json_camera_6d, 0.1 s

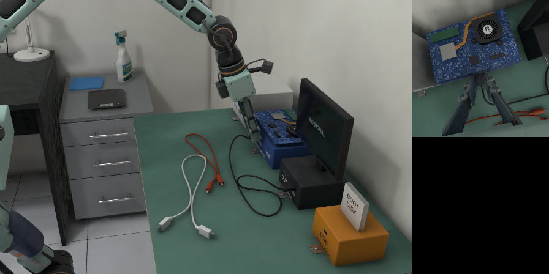R 124 -15 1140, 32 80 50, 20 46 -86, 20. Base. Camera 587, 1 -88 -47
{"arm": {"position": [0.124, -0.015, 1.140], "rotation": [0.927, -0.376, 0.008, 0.196, 0.464, -0.864], "gripper": 0.020}, "base": [0.000, 0.000, 0.000]}

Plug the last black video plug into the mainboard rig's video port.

{"arm": {"position": [0.124, -0.014, 1.140], "rotation": [0.921, -0.390, 0.001, 0.197, 0.462, -0.865], "gripper": 0.010}, "base": [0.000, 0.000, 0.000]}
